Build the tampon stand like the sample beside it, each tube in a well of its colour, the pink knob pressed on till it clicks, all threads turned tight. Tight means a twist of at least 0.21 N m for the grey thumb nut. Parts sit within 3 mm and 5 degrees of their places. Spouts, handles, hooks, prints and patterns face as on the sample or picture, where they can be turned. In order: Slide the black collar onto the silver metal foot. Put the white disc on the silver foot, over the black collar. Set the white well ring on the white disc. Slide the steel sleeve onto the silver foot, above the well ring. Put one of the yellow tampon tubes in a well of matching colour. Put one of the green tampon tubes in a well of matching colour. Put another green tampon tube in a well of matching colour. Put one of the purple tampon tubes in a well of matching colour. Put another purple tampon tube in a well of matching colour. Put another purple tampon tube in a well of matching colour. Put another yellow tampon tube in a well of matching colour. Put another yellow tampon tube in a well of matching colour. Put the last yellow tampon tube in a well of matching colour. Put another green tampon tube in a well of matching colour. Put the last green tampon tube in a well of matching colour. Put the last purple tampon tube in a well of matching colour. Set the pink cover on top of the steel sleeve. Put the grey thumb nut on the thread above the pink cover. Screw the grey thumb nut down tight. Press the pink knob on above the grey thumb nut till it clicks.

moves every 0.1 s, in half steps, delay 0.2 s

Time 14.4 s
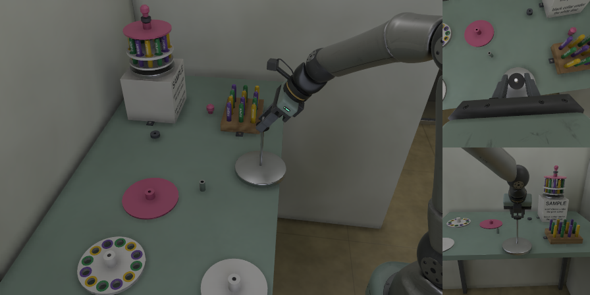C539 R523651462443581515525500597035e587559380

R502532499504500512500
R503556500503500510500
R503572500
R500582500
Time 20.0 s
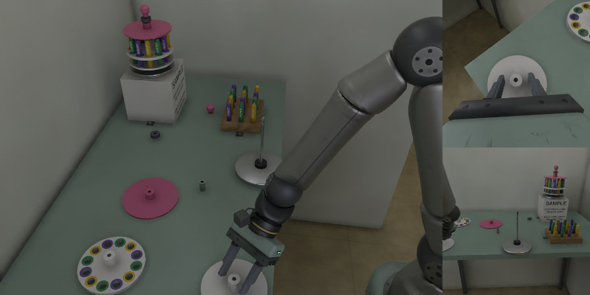C539 R501686365453577456432500573051e574563380

R500502500
R500500500500500500467
hold
hold
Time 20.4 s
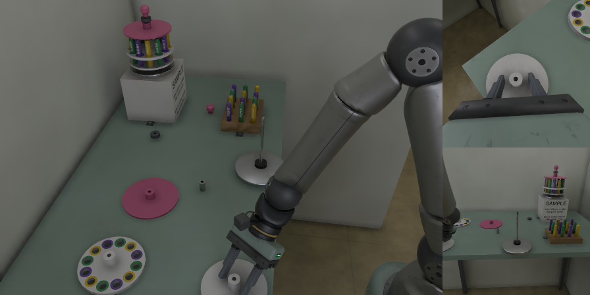C539 R501688365453577456432500573051e572564382

hold
hold
R500500500500500500491
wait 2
R500482500500502500500
R501460504500508500500
R502434516500516500500
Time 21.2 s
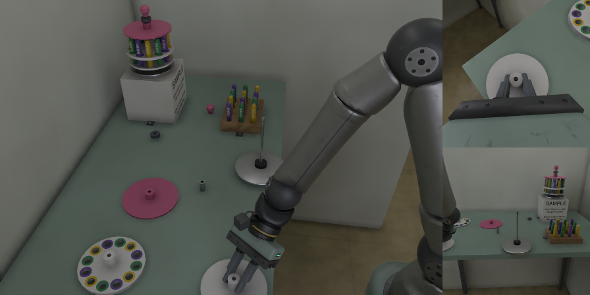C539 R501687366453577456432500573024e572564382

R506414533500522500500
R511410553500524500500
R513420569500526500500
R517432580500526500500
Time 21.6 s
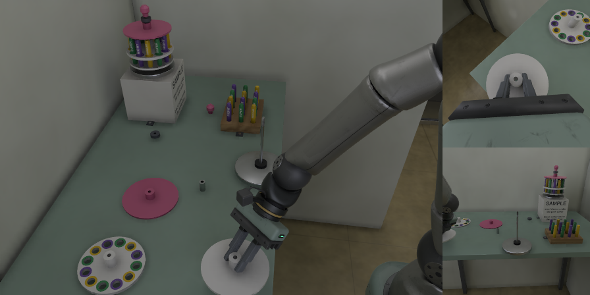C539 R502671371448577463442500582024e583558370

R521438588500526500500
R520446594498526501500
R520452596500528500500
R522456597500528500500
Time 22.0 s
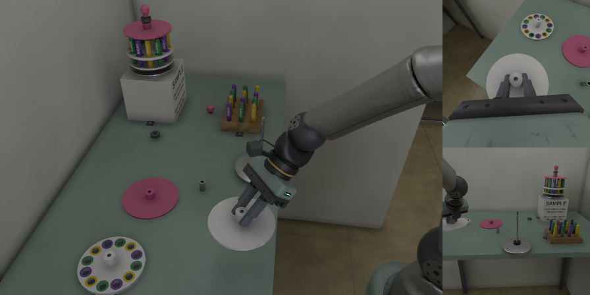C539 R506657389441577474460500591024e594555359

R524456598501526502500
R523460601501526502500
R523462601500528500500
R523464601500526500500
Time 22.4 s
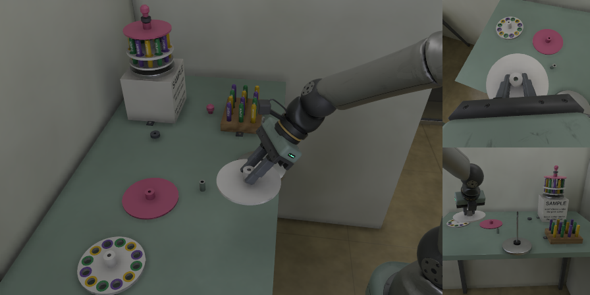C539 R511647411437576487479500598024e597555358

R524466603500526500500
R526468604500528500500
R526468604502528499500
R524472603502526499500
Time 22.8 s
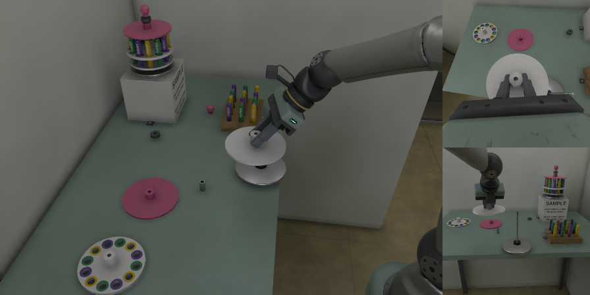C539 R516639433436577499500500600024e596555362

R525480600501526502500
R521494585501522502500
R516506563500518500500
R510518535500510500500
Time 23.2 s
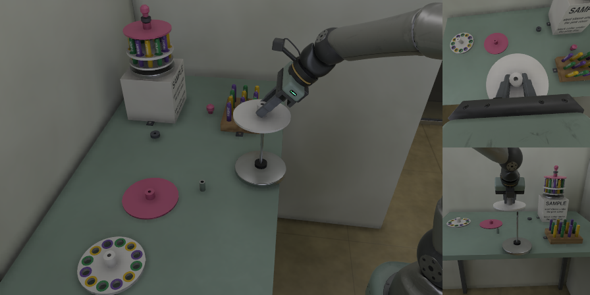C539 R522634456437576513519500598024e594556370

R504524512500504500500
R500518500
R499510498
R500504500
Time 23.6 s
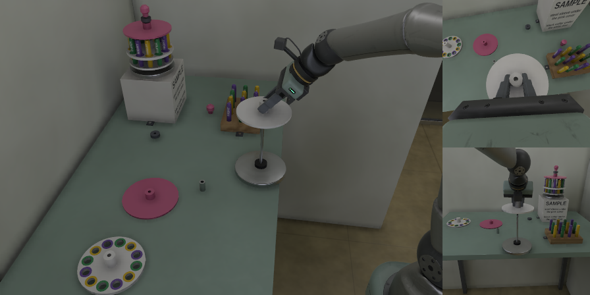C539 R524638462438577517526500597024e592558375

R500502500
hold
hold
hold
R500502500
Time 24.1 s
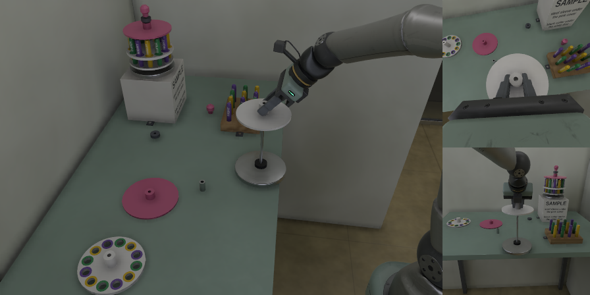C539 R524639462438577516526500597024e592558376

R500506500
R500508500
R502508499
R502510499
R500512500
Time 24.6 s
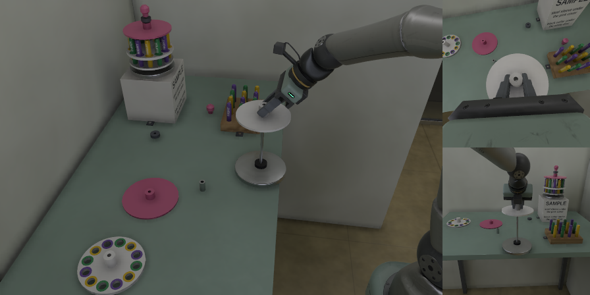C539 R523640462438577516526500597024e591558376

R498512501
R498510501500500497500
R500510500
R497512500500500497500e503502508
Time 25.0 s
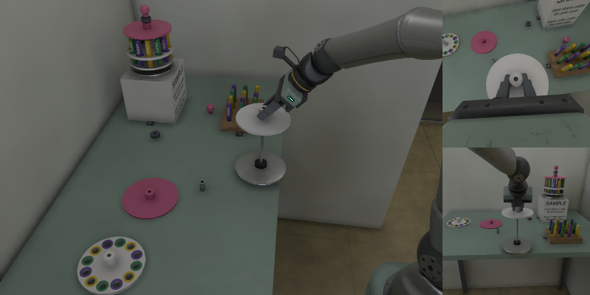C539 R524643462438577516526500597024e591558377

R498512501499500498500
R498510501
R497512500
R497512500
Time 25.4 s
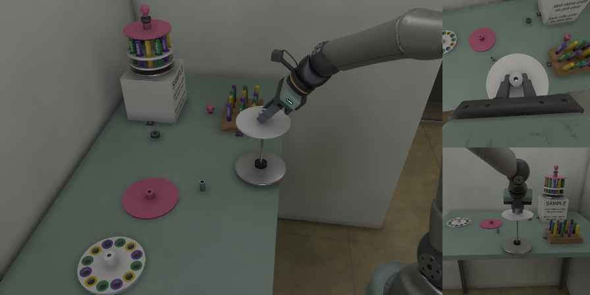C539 R523645462440578516526500597024e591558379

R497512500
R498512501
R497512500
R497510500
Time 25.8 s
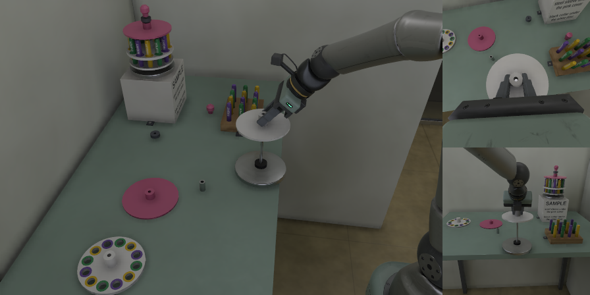C539 R524648462440578516526500597024e591559380

hold
hold
hold
R500516500500500503500
R500532500501500504500
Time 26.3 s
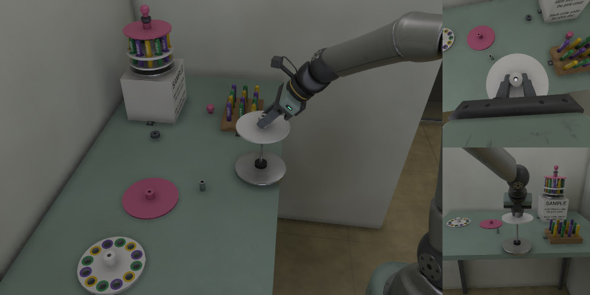C539 R524649462440578516526500597024e591559380

R500552500501500504500
R500566500
R501576502
R500576500
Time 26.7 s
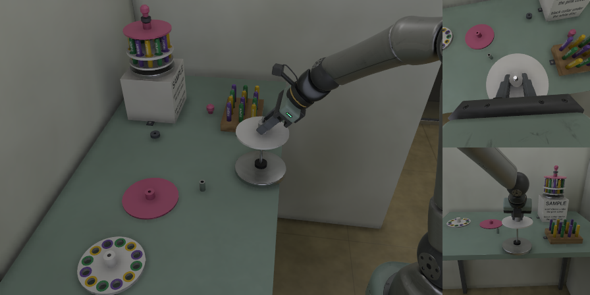C539 R524656462438576517526500597024e590560384

R500570500
R500564500
R502546499
R502530499
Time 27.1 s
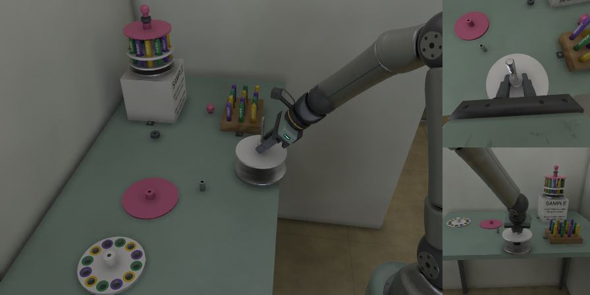C539 R524672462437576516526500597024e588564394

R502516499
R500508500
hold
hold
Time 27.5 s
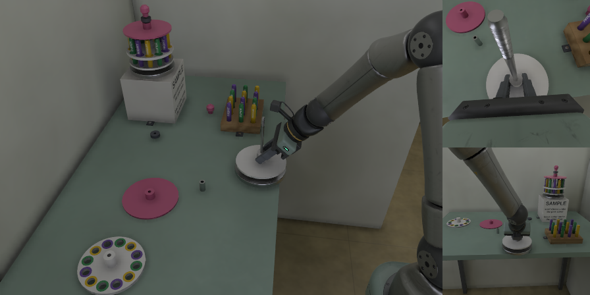C539 R524680462438576517526500597024e588567399

R500500500500500500518
hold
hold
hold
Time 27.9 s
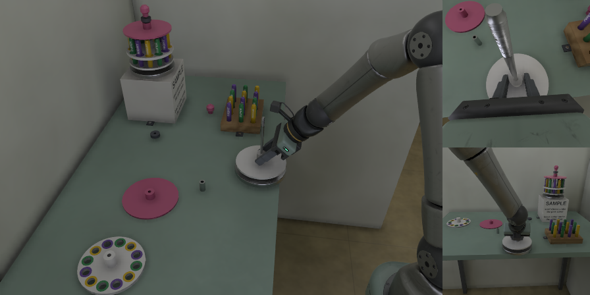C539 R524680462438576517526500597042e588567399

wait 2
R510486497
R524468492
R540442484
R544422476500500500508
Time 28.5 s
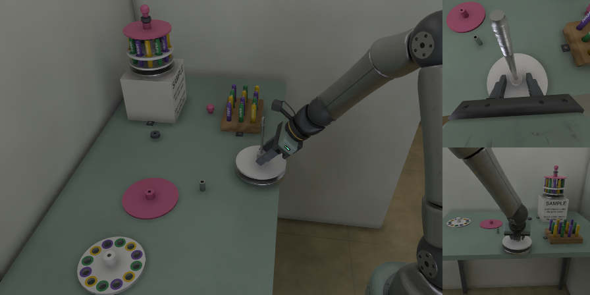C539 R525678462437576517526500597042e588567398

R526416462
R496424450
R456446440
R428466437
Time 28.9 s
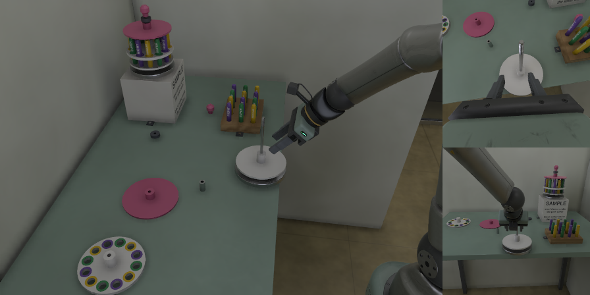C539 R532661455437576517526500597050e593559382

R411484438500496500500
R406496439500492500500
R405502440500488500500
R406506441500484500500
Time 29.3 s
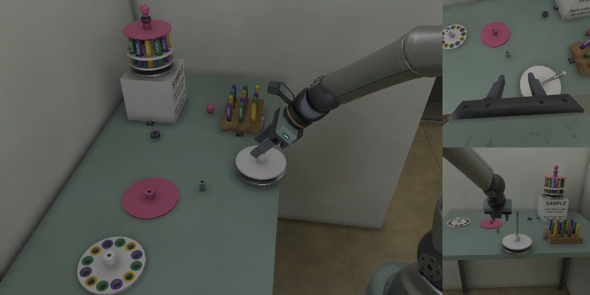C539 R516655441437576516524500597050e593557371

R406510441500480500500
R405512440500480500500
R406514441500482500500
R406516441500482500500
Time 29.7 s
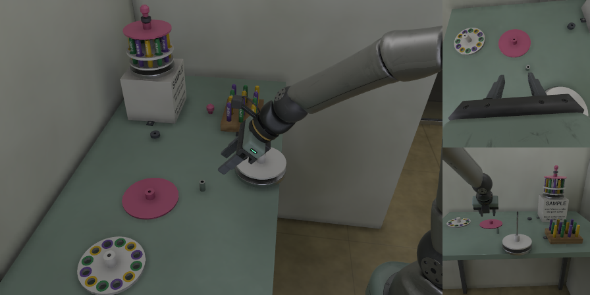C539 R495657428436577508512500599050e587558373

R408516440500480500500
R409516439498480501500
R409518439500482503500
R409520439501482502500
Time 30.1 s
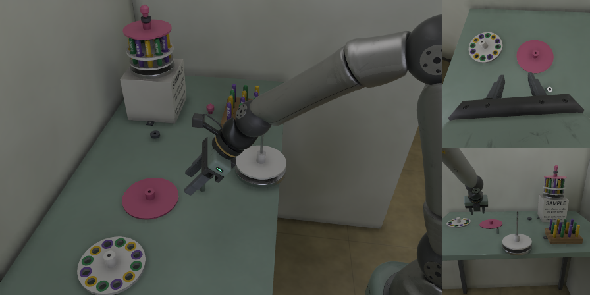C539 R474660415436577498497500600050e577561379

R410520436500480500500
R411520438500482500500
R412522437500482500500
R415522434500482500500
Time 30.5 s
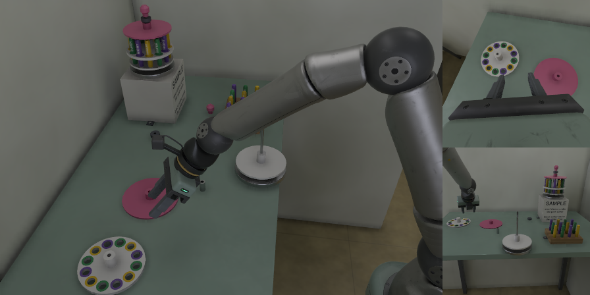C539 R454665401437577489483500598050e564567383

R421522438501482502500
R431522445501484502500
R454520460500490500500
R474516477498494501500
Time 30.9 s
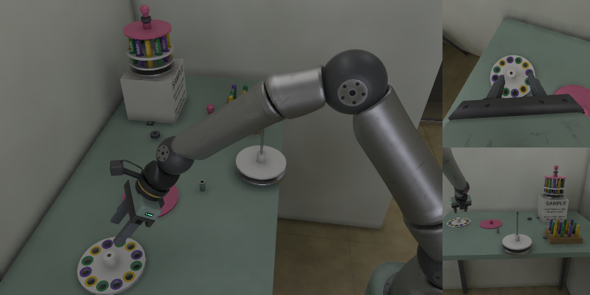C539 R436670387439577481469499595050e549575383

R490510490
R496508498
hold
hold
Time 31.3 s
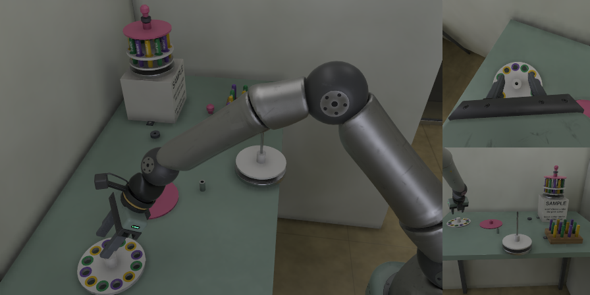C539 R431673383439576478465500594050e543580383

hold
hold
R501514502
R503530500
R502546499
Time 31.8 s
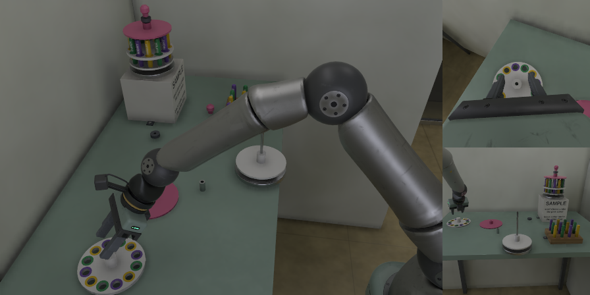C539 R431673382439576478465500594050e542580383

R500554500
R500548500
R501530502
R502514499
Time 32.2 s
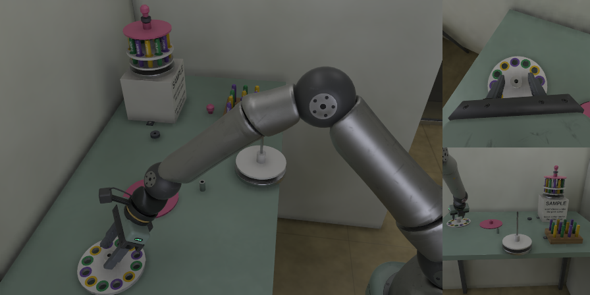C539 R431684382439576478465500594050e540585387

R500508500
hold
hold
R500500500502500499468
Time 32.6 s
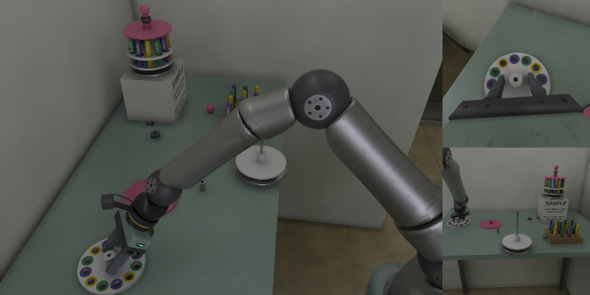C539 R431687382439576478465500594050e539587389

hold
hold
hold
hold
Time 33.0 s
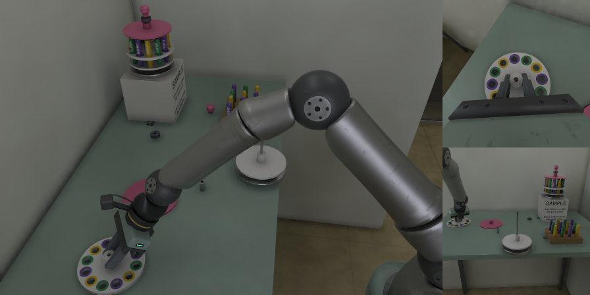C539 R431687382440577478466499594024e538587389

R500500500500500500492
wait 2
R501480502500502500500
R507458505500504500500
R526434520500510500500
R544422540500516500500
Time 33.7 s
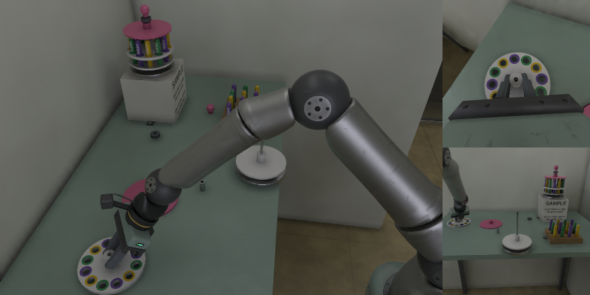C539 R431686383440577478466500594024e539586388

R560422554500518500500
R568436561500518500500
R573444565500520500500
R577448566500520500500
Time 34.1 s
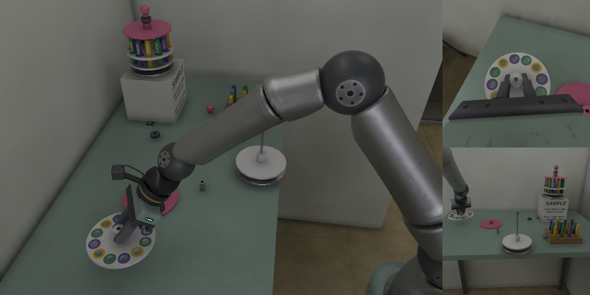C539 R440670390438577485476500597024e550575383

R579454568500518500500
R580458570500518500500
R580458570500518500500
R581458571500518500500
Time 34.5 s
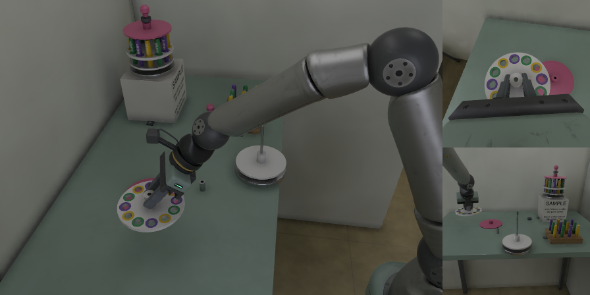C539 R457659405436576494491500600024e566565380

R581462571500518500500
R581462571500520500500
R581462571500520500500
R583464570499518498500
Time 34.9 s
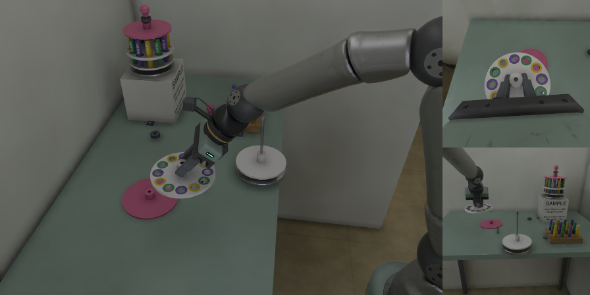C539 R475650420435576503505500600024e579560376

R583466570502518499500
R581466571502520499500
R584468572500520500500
R584470572500518500500
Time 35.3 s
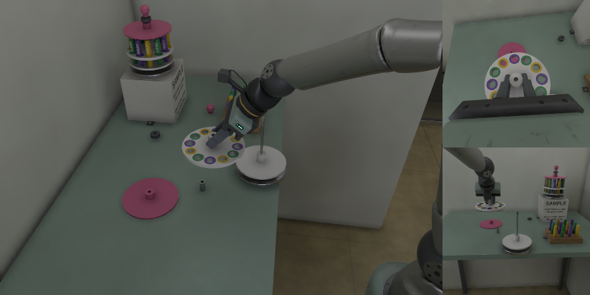C539 R493642436437577512519500598024e587557371

R585470573500518500500
R581476571500518500500
R571490561500516500500
R557504547500512500500
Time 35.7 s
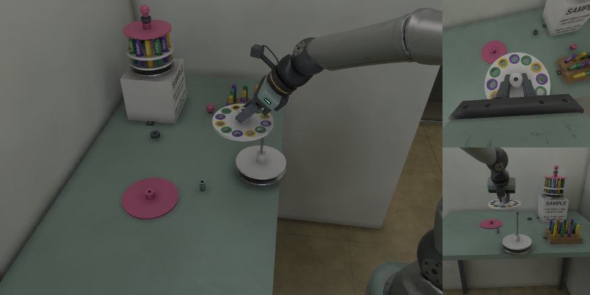C539 R512635452439577521533500594024e592556368

R532516528500508500500
R510524510
R501520502502502499500
R500510500
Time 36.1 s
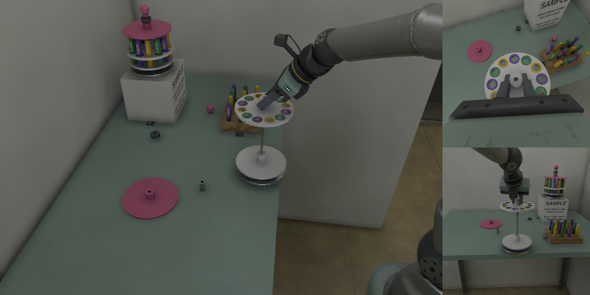C539 R524635462441577527542500591024e593557370

R499504498
hold
hold
hold
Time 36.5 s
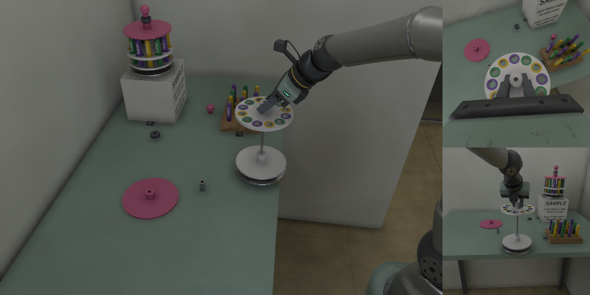C539 R524638463442577528542499591024e593557371

R500502500
R500506500
R500508500
R500508500
R500510500
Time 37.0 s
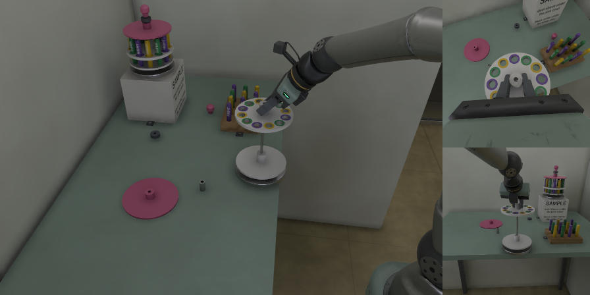C539 R524639462442577528542499591024e592557371

R500512500
R500512500499500498500
R500510500
R497510500498500497500
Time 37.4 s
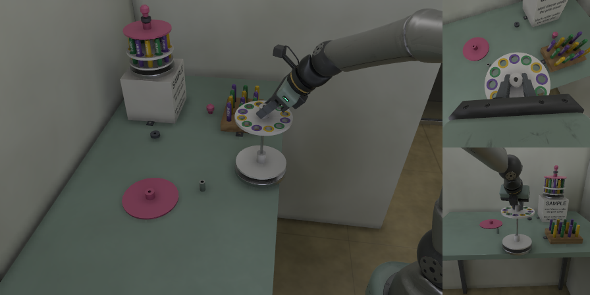C539 R524642463442577528542499591024e592557372

R497510500
R498510501499500498500
R500512500
R500512500
